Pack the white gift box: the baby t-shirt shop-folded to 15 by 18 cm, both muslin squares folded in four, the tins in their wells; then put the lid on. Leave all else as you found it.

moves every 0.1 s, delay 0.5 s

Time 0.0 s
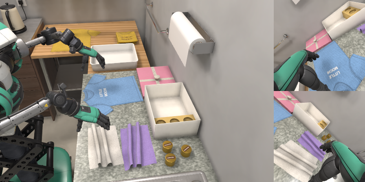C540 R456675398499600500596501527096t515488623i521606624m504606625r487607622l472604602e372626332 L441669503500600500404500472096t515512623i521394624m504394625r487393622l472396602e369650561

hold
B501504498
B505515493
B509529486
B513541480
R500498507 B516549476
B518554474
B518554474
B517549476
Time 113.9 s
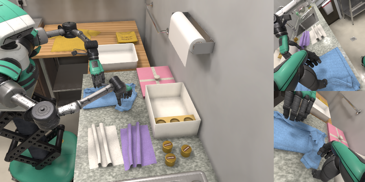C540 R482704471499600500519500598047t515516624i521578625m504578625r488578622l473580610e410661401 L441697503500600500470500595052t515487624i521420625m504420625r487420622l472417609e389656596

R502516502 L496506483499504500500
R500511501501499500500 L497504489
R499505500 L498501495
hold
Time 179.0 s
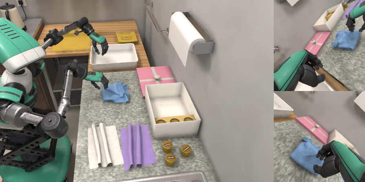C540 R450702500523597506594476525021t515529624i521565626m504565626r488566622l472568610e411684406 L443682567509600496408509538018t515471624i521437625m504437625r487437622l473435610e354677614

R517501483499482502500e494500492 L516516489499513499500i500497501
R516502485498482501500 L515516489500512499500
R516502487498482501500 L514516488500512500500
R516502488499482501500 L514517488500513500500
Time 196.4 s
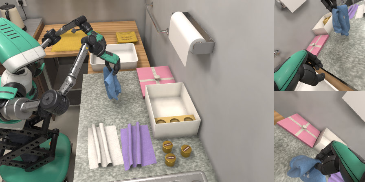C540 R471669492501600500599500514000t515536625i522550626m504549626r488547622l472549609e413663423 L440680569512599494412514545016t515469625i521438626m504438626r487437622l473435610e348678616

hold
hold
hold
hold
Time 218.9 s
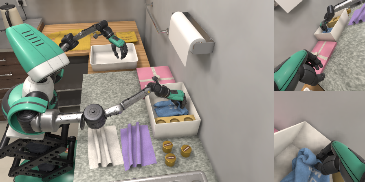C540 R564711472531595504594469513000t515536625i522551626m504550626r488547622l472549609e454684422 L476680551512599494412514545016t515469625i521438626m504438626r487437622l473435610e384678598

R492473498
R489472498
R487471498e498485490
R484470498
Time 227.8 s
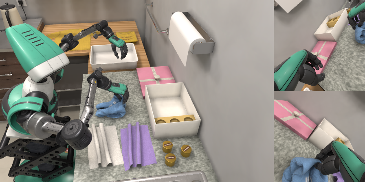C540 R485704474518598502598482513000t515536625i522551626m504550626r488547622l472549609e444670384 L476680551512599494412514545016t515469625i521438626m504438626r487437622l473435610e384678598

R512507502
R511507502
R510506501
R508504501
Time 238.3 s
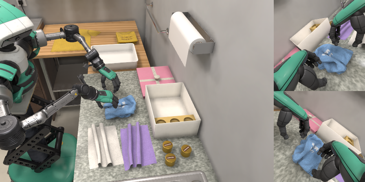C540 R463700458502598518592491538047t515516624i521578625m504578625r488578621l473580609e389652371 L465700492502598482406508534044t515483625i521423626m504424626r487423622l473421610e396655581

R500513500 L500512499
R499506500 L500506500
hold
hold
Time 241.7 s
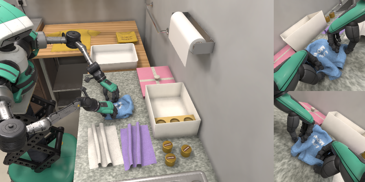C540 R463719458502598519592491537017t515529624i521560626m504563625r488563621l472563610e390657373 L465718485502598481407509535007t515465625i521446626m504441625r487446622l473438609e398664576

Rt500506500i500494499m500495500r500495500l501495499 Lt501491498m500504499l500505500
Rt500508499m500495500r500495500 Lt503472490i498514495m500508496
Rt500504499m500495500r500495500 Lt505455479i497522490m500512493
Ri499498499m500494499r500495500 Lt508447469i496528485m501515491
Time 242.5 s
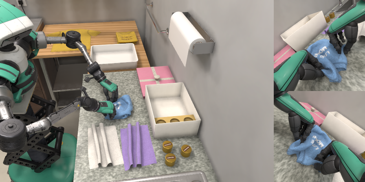C540 R463718458502598519592491537004t515533626i522550626m504554626r488552622l473549609e390657372 L465717485502598481407509535000t514462626i522449626m504447626r488453622l472450609e398664576

hold
hold
hold
hold
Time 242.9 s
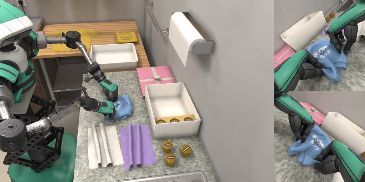C540 R463718458502598519592491537002t515534626i521550626m504552626r487548622l473549609e390657372 L465717486502598481407509535000t514459626i522447626m504449625r488453622l472451609e398664577

hold
hold
hold
hold
hold
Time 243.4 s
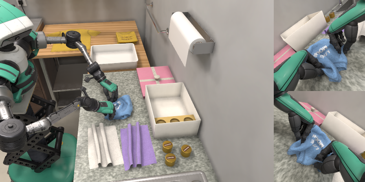C540 R463718458502598519592491537001t516536625i522551626m507553626r487548622l473549609e390657372 L465717485502598481407509535000t514457625i523447626m504449626r488453622l472451609e398664577

hold
Li495530484
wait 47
R500498500 L500498501500499501500
R500493501 L499494503500498501500
R502486501499500500500 L499487505501497500500
R502480501498500500500 L498481506502496500500
R502474502498500500500e503490501 L497476508502494500500
R501471503498500500500e504489502 L496474511502494500500e499484506
R500470504497500500500m498486492 L495472515503495500500
R499470505 L494470518503495501500
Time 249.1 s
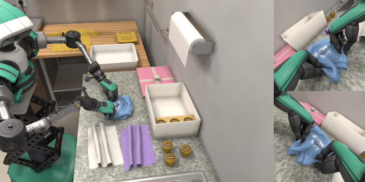C540 R463717458502598519593491537001t516536625i522551626m507554626r487548622l473549609e389657372 L465716486502598481406508533000t514456625i523447626m504448626r488453622l472451609e398663577

R499469507498499500500 L493470522503496501500
R498470509497499500500t507548471 L492471524502496500500t508453471
R497471511497499500500 L491471526502497500500
R496471513498499500500 L491471526503497501500
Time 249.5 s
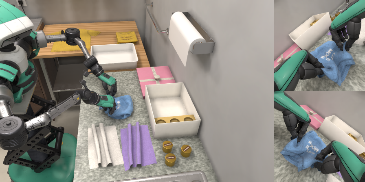C540 R464709459502599517593492537001t516536625i522551626m507554626r488548622l473549609e390653373 L464708489503599483404508527000t514456625i523447626m504448626r488453622l472451609e397658579

R496472513498499500500 L490472525503497501500e487484515
R496472512498499500500 L490472524502498500500e486484515
R495471512498499500500e509486509 L489471522502498500500
R494471511498499500500 L489470519502498501500
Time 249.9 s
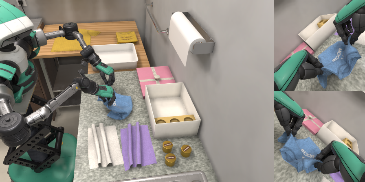C540 R464695461502599513592493538000t515536625i522551626m501553625r488547622l473549609e393650374 L461695498504599487402507520000t514456625i523447626m504448626r488453622l472451609e394652586

R493469509498500500500 L488468517502498501500
R490470508498501500500 L486470516503498501500
R488469508498501500500 L485469515502498501500
R485469507498501501500 L484469514502498501500
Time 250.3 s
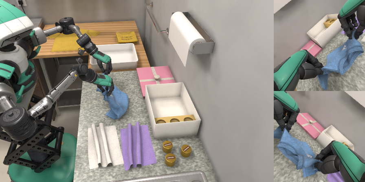C540 R462681467502600510592494539000t515536625i522551626m501553625r488547622l473549609e397646378 L457681510505599491401506516000t514456625i523447626m504448626r488453622l472451609e388645593

R483468507498501501500 L482468514502498501500
R481468506498501501500e502481509 L481468513502498501500
R479468506498501501500 L480469511502498502500e490485503
R478470505498502501500 L480470510502499502500
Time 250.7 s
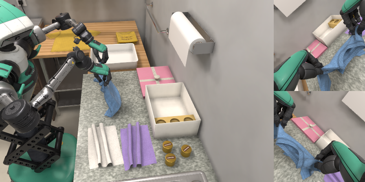C540 R459668471502600507592495540000t515536625i522551626m501553625r488547622l473549609e400640382 L451668518504600494401505513000t514456625i523447626m504448626r488453622l472451609e383640597

R479472504498502501500 L481470508502499501500
R481475503498502501500 L482475506502499502500
R483477503 L485478505
R486481502499502501500 L488482504501500501500
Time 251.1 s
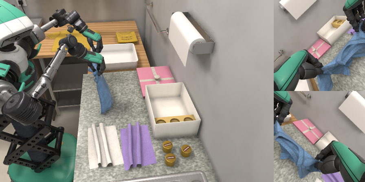C540 R453656474501600504592497538000t515536625i522551626m501553625r488547622l473549609e402633385 L445656524504600496401504510000t514456625i523447626m504448626r488453622l472451609e378635600

R490487501 L491486503
R493491501 L494491502
L497496501
L499499500
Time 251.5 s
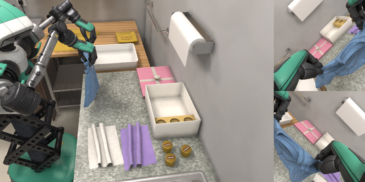C540 R442642476501600501593499536000t515536625i522551626m501553625r488547622l473549609e402626389 L435642528501600499400501508000t514456625i523447626m504448626r488453622l472451609e375630600

hold
hold
hold
hold
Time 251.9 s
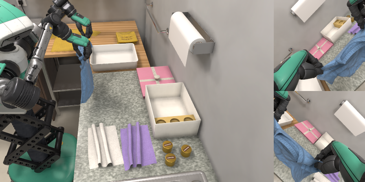C540 R438636477500600501594500534000t515536625i522551626m501553625r488547622l473549609e402623391 L431636529501600500400501508000t514456625i523447626m504448626r488453622l472451609e373627600

hold
hold
hold
hold
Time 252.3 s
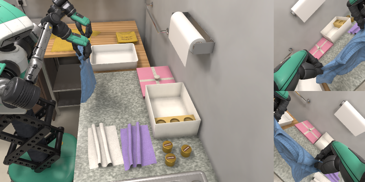C540 R437636477500600500594500534000t515536625i522551626m501553625r488547622l473549609e402623391 L430636529501600500400501508000t514456625i523447626m504448626r488453622l472451609e373627600

hold
hold
hold
hold
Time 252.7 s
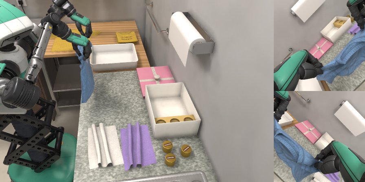C540 R437636477500600500594500534000t515536625i522551626m501553625r488547622l473549609e402623391 L430636529500600500400501508000t514456625i523447626m504448626r488453622l472451609e373627600

hold
hold
hold
hold
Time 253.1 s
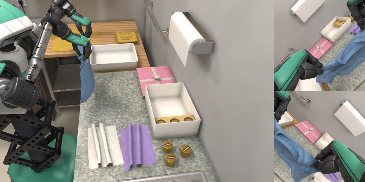C540 R437636477500600500594500534000t515536625i522551626m501553625r488547622l473549609e402623391 L430636529500600500400501508000t514456625i523447626m504448626r488453622l472451609e373627600

hold
hold
hold
hold
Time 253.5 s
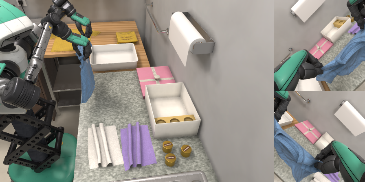C540 R437636477500600500594500534000t515536625i522551626m501553625r488547622l473549609e402623391 L430636529500600500400501508000t514456625i523447626m504448626r488453622l472451609e373627600

hold
R499499500 L499499500
R497499499 L497499500
R494500498 L494500500
R489500498 L489500500
R485500497 L485500499
R482501496 L482500498
R480501496 L479501498
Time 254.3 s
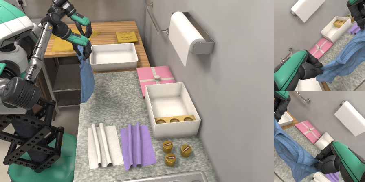C540 R437636477500600500594500534000t515536625i522551626m501553625r488547622l473549609e402623391 L430636529500600500400500508000t514456625i523447626m504448626r488453622l472451609e373627600

R479503496 L478503498e491498504
R479505496e493498494 L479505498e490497503
R481507497 L481507498500500501500
R484510498 L484510499
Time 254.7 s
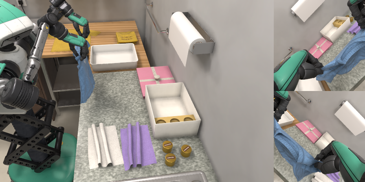C540 R433636476500600501594500534000t515536625i522551626m501553625r488547622l473549609e401623390 L426636529501600500400501508000t514456625i523447626m504448626r488453622l472451609e372627601

R487521498 L486521499
R489530498 L489530499
R494530499 L494530499
R501526500 L501526500
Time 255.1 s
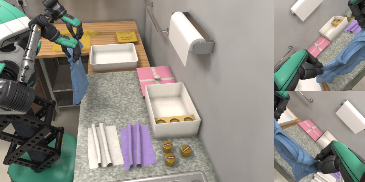C540 R424638475500600501594500534000t515537625i522551626m501553625r488547622l473549609e399623387 L417638528501600500400501508000t514456625i523447626m504448626r488453622l472451609e368627603

R512522501 L511522502
R522519502 L521519504
R531516504e505506503 L530516504
R536515505 L535515505
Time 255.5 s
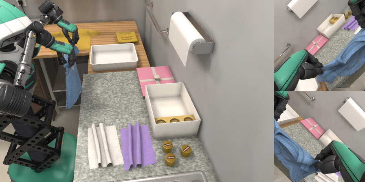C540 R418646474500600501594500534000t515537625i522551626m501553625r488547622l473549609e397625384 L411646527500600499400500508000t514456625i523447626m504448626r488453622l472451609e365630606

R536515504 L537515505
R535516504 L536516505e510506495
R532517504 L532518504e508505496
R529519504 L528519504
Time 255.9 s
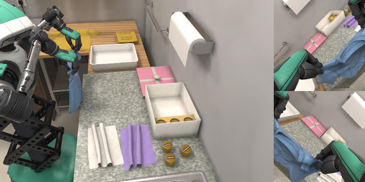C540 R422656474500600500594500534000t515537625i522551626m501553625r488547622l473549609e398630383 L415656528500600500400500508000t514456625i523447626m504448626r488453622l472451609e365635608

R527521503 L526520504
R526522503 L525522504
R525522503 L525522504
R525523503 L525523504
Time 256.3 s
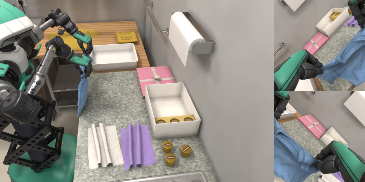C540 R437663476499600500594501534000t515537625i522551626m501553625r488547622l473549609e401633385 L430663530499600500400499508000t514456625i523447626m504448626r488453622l472451609e370638606

R525523503e507506508 L525523504
R525522503 L525523504500500500500
R525522503499500500500 L525522503500500501500
R525523503499500502500 L525523504
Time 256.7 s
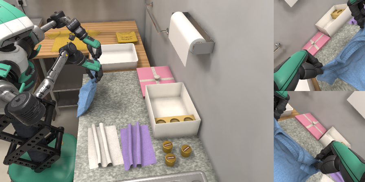C540 R449671478499600500594501534000t515537625i522551626m501553625r488547622l473549609e405637387 L442671531499600500400499508000t514456625i523447626m504448626r488453622l472451609e373641605

R526524503499501503500 L525523504500500502500e512506491
R525524503499500503500 L525524504501500503500e513504489
R525524503499500502500 L524523503501500503500
R524523502498500502500 L524523503500500503500
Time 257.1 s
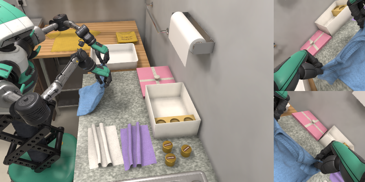C540 R459681479499600500594501534000t515537625i522551626m501553625r488547622l473549609e408640390 L452681533499600500400499508000t514456625i523447626m504448626r488453622l472451609e377646602

R523525502498500503500 L523525504500500504500
R523524503498500504500 L522524504501500504500
R522523503498500504500 L521524503501500504500
R520522502499500504500 L520522503501499503500
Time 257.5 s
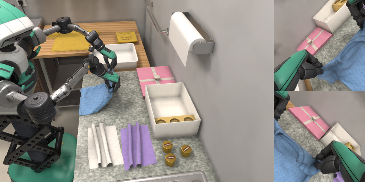C540 R470691481495600499594505534000t515537625i522551626m501553625r488547622l473549609e412644396 L463691534495600500400495508000t514456625i523447626m504448626r488453622l472451609e382648598

R519520501499500503500 L519520503501499503500
R518518502499500502500 L518518503501500503500
R516516502499500502500e506504517 L516516503500500502500
R514514501498501502500 L515514503500500502500e509503487
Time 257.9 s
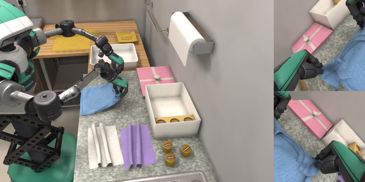C540 R480701482489599496593511534000t515537625i522551626m501552625r488547622l473549609e416648403 L472701535488599500401488508000t514456625i523447627m504448626r488453622l472451609e388652592

R513511501 L512511503
R510509501499500501500 L510508502501500501500
R507506500 L507506501
R505504500500500501500 L504504501
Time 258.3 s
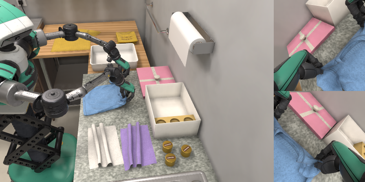C540 R487709483484599495593516534000t515537625i522551626m501552625r488547622l473549609e419652411 L479709536483599501402483507000t514455625i523447627m504448626r488453622l472451609e394656585

L502502501500500500500
hold
hold
hold
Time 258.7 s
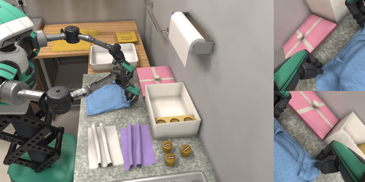C540 R493715484481598493592520533000t515537625i522551626m501552625r488547622l473549609e421654417 L486715537480598501402480507000t514455625i523447627m504448626r488453622l472451609e397657580

R500499499500500498500t506543476i496476487m504489494r500502500l499502501 L500499500500500499500t507458476i495526487m501512493r500498500l500498500
R501499499500500497500t503523490i498492496m503499498r499509500l498509501 L501499500500500498500t504481490i497510495m500501497r499491501l499492501
R502499500501500496500t501497498i499512500m501512500r499519500l498515501 L502500501500500496500t501509499i499490500m499487500r499481501l499482501
R502499500502500496500t500487500i499517501m500514500r500522501l500517500 L503500501500500495500t500521500i499485500m498484500r500485500l500481500
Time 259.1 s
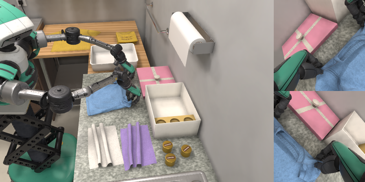C540 R494716484480598493592521533000t515537625i522551626m501552625r488547622l473549609e421655419 L487716537479598501402479507000t514455625i523447627m504448626r488453622l472451609e398658578

R502500500502500495500t500484500i499519499m500515500r501514500l501511500 L503499500499500494500t501524500i499482499m499485500l501487499
R502499501502500495500i500511499m500508500l501508499 L503499500499500494500t500517500i499490498m500493499r501493499l501493499
R502499500502500495500t500496500i500502499m500502500l501505499 L503499500500500494500t500505500i499498499
R501498500502500494500 L503499500500500494500t500499500m500501500
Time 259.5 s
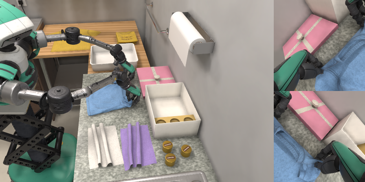C540 R495716484483598494593518533001t515538625i522553626m504555625r487552622l472554610e421654418 L487716537481598501402481507000t514455625i522445627m505445626r487448622l472446610e398658579

R501499500502500494500 L502500501499500495500
R502498500502500495500t500501500i500499500 L502499500499500495500
R501499501502500496500 L502499500500500496500
L502500500500500497500
